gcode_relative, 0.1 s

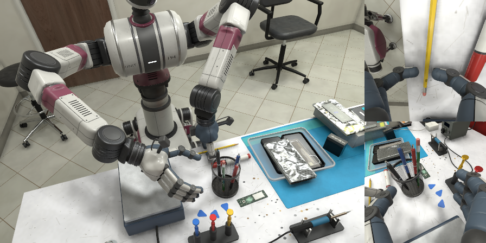R 748 8 128, 32 82 -47, 93 -36 0, 101, tips 0 -60 145, 23 58 147, 0 58 147, -23 58 147. L 579 100 0, 0 0 -100, 100 -3 0, 19, tips 0 19 129, 23 -101 131, 0 -17 131, -23 -101 131. Camera 1143 -87 670, -74 15 -66, 26 96 -8

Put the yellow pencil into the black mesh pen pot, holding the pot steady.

T2 G91 G1 X0.0 Y0.0 Z0.0 A0.0 B0.0 C0.0 S9.8
T2 M100 (thumb) 0.0 -2.0 0.0
T2 M100 (middle) 0.0 2.0 0.0
